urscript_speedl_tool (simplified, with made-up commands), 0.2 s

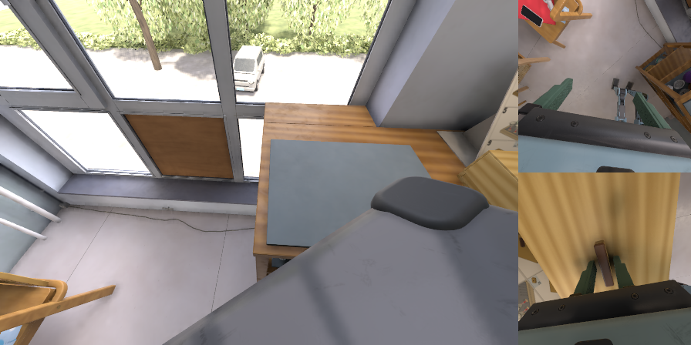R 752 319 220, 1 100 -2, -6 -1 -100, 32. L -487 147 7, 0 100 0, 87 0 50, 110. Base. Head -30 51. Camera 439, 0 78 63, 100 0 0

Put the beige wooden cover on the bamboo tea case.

right: speedl(in_tool([-0.002, 0.001, -0.077, 0.00, 0.00, 0.00]), a=5)
right: rq_move(180)
left: speedl(in_tool([0.000, 0.000, 0.000, 0.00, 0.00, 0.00]), a=5)
left: rq_move(0)
set_base([0.000, 0.000, 0.00])
set_head([0.00, 0.00])
